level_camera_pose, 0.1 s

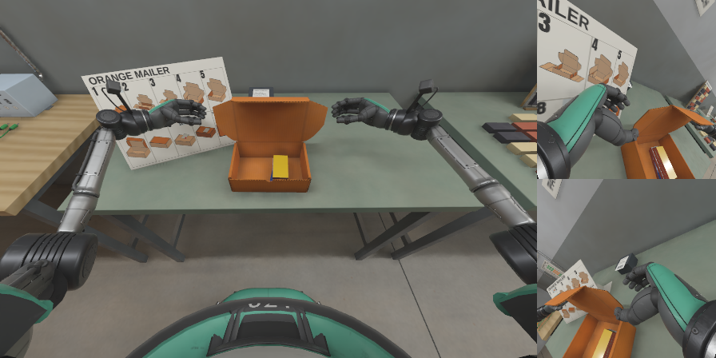R 220 320 503, -97 25 -1, -1 0 100, 49, tips 15 15 124, 22 79 125, 4 79 125, -12 80 122, -28 82 109. L -218 326 503, 96 27 0, 0 0 -100, 49, tips 15 -14 124, 21 -79 125, 4 -79 125, -13 -80 121, -27 -82 109. Base. Head 0 48. Camera 1338, 0 79 61, 100 0 0
R555580376403525499499500600049t500500500i500500500m500500500r500500500l500500500 L446581376596527500500500400049t500500500i500500500m500500500r500500500l500500500 B500500500 E500500

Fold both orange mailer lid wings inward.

R553580376403525499499500600049 L447581376596527500500500400050i500501500
